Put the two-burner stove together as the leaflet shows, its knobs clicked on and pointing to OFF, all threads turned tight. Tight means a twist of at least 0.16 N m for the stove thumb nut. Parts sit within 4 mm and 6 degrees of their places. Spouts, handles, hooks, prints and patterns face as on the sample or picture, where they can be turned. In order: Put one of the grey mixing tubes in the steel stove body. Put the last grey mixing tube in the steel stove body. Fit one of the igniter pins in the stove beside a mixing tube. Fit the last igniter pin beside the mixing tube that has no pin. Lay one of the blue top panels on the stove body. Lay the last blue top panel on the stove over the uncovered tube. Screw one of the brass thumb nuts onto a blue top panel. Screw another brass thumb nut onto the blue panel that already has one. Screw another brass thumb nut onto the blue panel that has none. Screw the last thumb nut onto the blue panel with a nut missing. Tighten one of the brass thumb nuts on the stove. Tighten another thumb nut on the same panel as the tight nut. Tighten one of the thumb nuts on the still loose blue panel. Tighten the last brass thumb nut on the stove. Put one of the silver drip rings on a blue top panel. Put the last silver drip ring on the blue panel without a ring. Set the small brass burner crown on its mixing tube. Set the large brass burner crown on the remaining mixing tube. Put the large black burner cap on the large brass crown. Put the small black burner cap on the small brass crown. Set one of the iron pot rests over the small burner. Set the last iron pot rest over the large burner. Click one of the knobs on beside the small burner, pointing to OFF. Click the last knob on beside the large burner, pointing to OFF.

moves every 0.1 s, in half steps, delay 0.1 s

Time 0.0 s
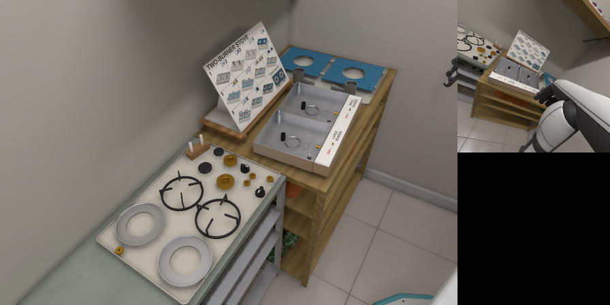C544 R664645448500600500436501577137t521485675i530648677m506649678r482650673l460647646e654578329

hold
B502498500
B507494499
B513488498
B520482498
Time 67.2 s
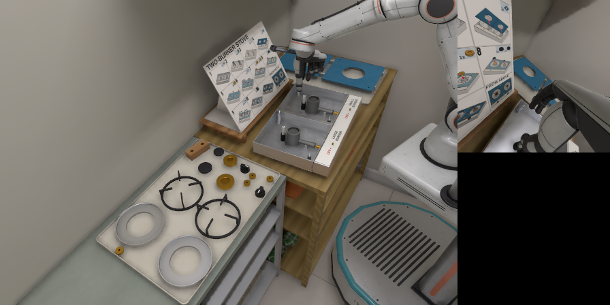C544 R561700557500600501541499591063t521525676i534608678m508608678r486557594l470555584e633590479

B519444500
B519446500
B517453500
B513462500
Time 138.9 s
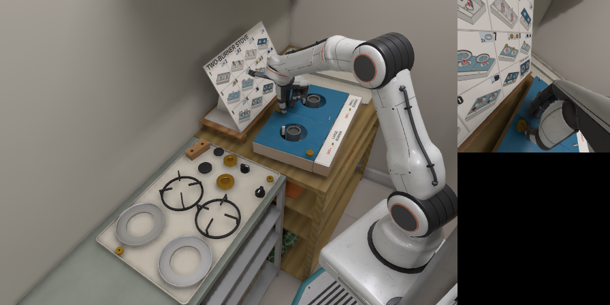C544 R541709527500600500549500587027t519543676i533591678m508591678r486557593l470555584e575595416

R458498507t503498501
R470498528t505500500
R485498543t506502500
R511498545t505505500
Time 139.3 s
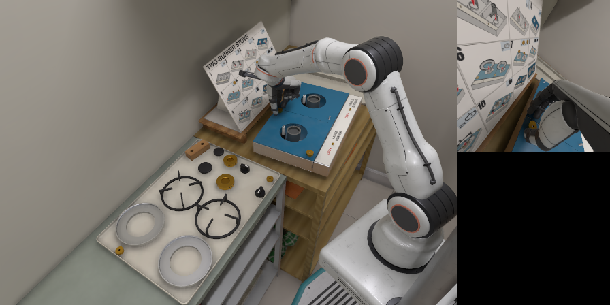C544 R532709529500600500549500587033t520537677i533591678m508591678r486557594l470555585e570598418

R533498538t502507499
R547498517t500507499
R552498493t497506498
R540496467t493502499
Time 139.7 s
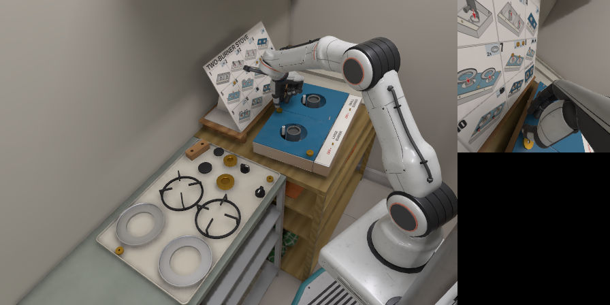C544 R537709535500600499549500587027t528543677i533591678m508591678r486557594l470555585e571600422

R517496453t494499500
R487498455t497497501
R470500464t499496501
R459498487t501495501
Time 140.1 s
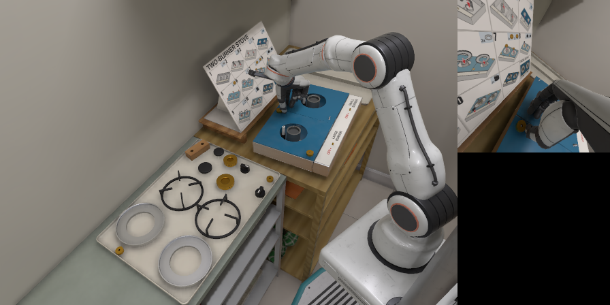C544 R540709526500600500549500587024t519546676i533591678m508591678r486557594l470555585e575595416

R454498507t503495501
R466500530t505498501
R485500543
R511498547t505504500
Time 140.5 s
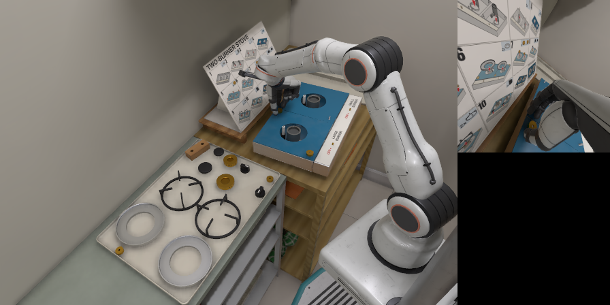C544 R532709529500600500549500587033t520537677i533591678m508591678r486557594l470555585e570598418

R533498540t503505499
R547498517t500507499
R551498491
R538498467t493502499
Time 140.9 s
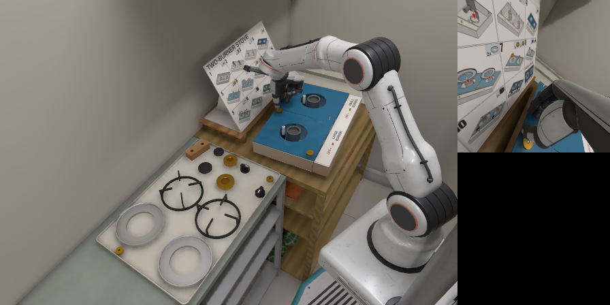C544 R538709535500600500549500587026t527544677i533591678m508591678r486557594l470555585e572600422

R519498453t494499500
R503500450t495496500
R491498458t498495501
R468498478t500497501
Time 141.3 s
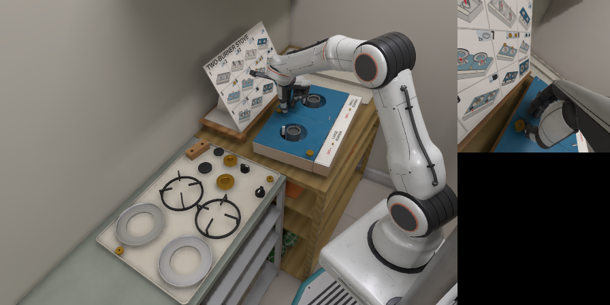C544 R542709526500600500549500587025t521545676i533591678m508591678r486557594l470555585e575595415

R448498496
R460500501
Rt501500500
R502496498
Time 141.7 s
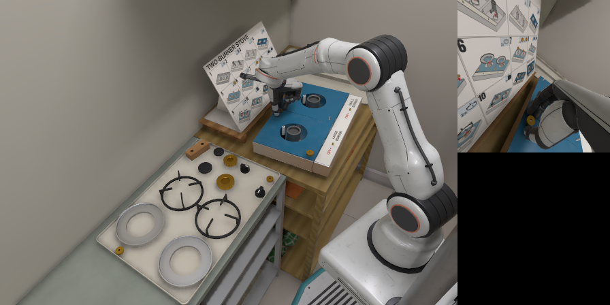C544 R533709524501600500549500587028t521542677i533591678m508591678r486557594l470555585e571596415

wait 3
R502498500
hold
hold
R502482498t500501500i500499500m501499500
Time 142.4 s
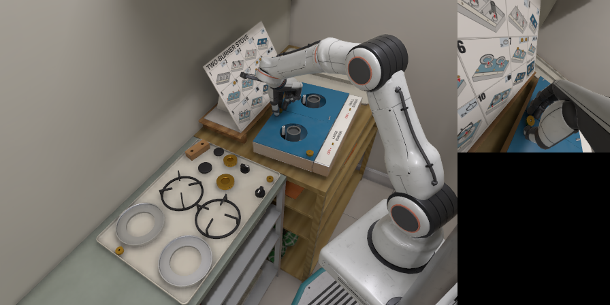C544 R533709524500600500549500587028t521542677i533591678m508591678r486557594l470555585e572596415

R498466494500498500500
R476462474500490500500m500499500
R452474449500480500500
R431488428500472500500
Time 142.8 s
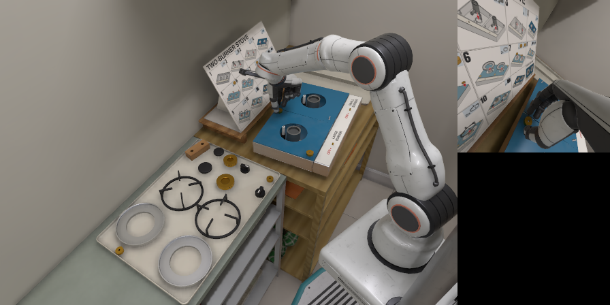C544 R532704523500600500548500588026t521543677i533590678m509590678r486557594l470555585e573594412

R420498415500466500500
R414504410500464500500
R414506412500464500500
R414508410498464500500
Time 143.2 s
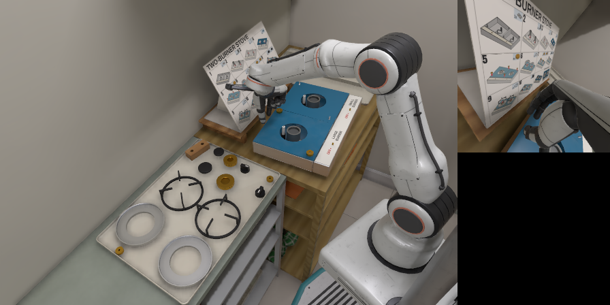C544 R514702504501600501524499597026t521543677i533590678m509590678r486557594l470555585e572589402

R414510410498464502500
R414508412498464502500
R416508411498464502500
R416508411498464502500
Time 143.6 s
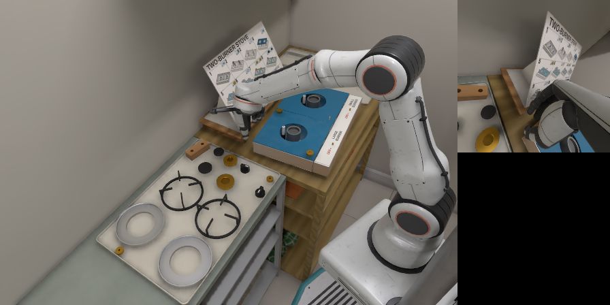C544 R495704485501600501496499600026t521543677i533590678m509590678r486557594l470555585e570587395

R416508411498464502500
R414508412496462502500
R414508410496462502500
R416508411498464502500
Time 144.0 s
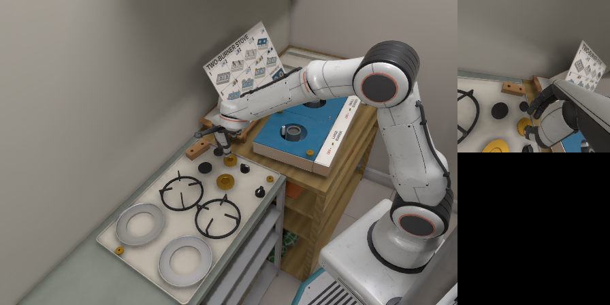C544 R476707465501600501469499595026t521543677i533590678m509590678r486557594l470555585e566587390

R416508411498464502500
R416508411498464502500
R414506412498464502500
R414508412498464502500
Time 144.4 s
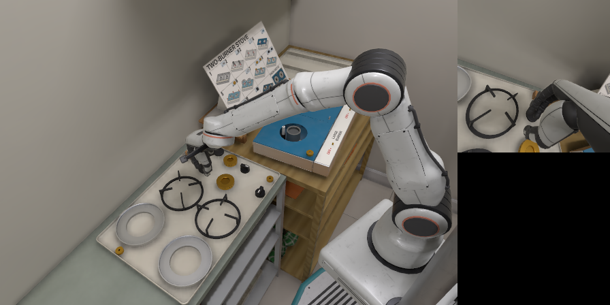C544 R457709446501600501444500583026t521543677i533590678m509590678r486557594l470555585e561589387

R414508414498464504500
R414508412498462504500
R414506412498464502500
R414506412498464502500
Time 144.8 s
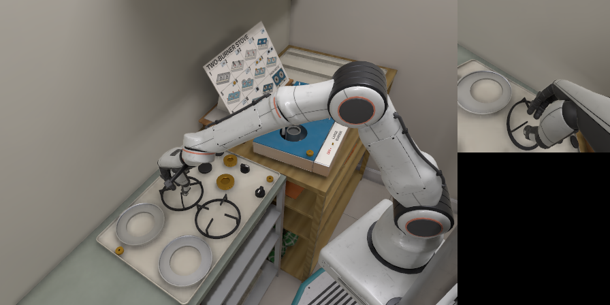C544 R438711426501600502424500565026t521543677i533590678m509590678r486557594l470555585e552594384

R414508412498464502500
R414508412498464504500
R416506413496464504500
R416508413496464502500
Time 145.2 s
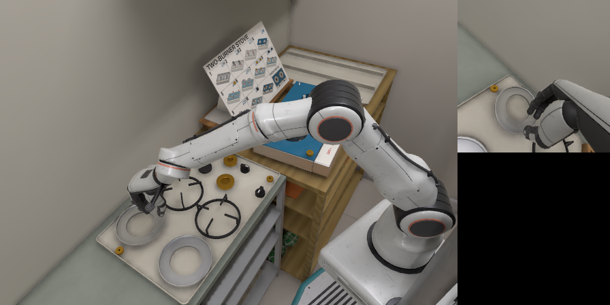C544 R419713406501600502409500542026t521543677i533590678m509590678r486557594l470555585e542601380

R416510415498464502500
R427514425498470504500
R440516438498476504500
R457516459498482504500
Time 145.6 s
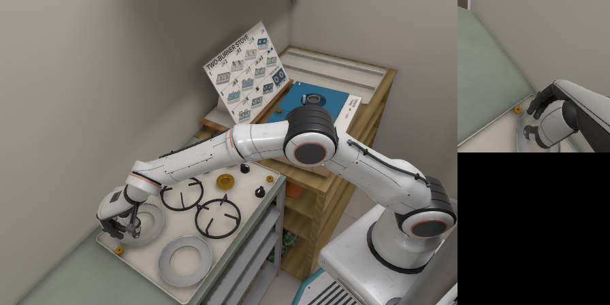C544 R401716388502600502401501517026t521543677i533590678m509590678r486557594l470555585e530613377

R476516476496490504500
R491508491498496504500
R498502498
R502498502498500502500
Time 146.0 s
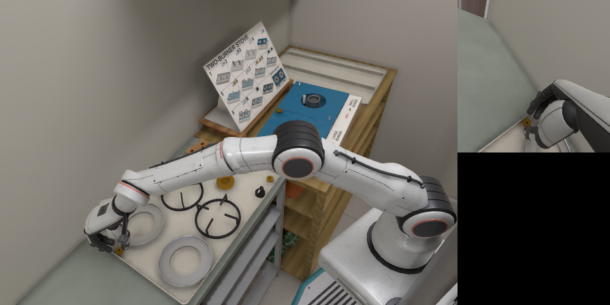C544 R395719382501600501400500508026t521543677i533590678m509590678r486557594l470555585e526620376

hold
hold
R502498500
hold
hold
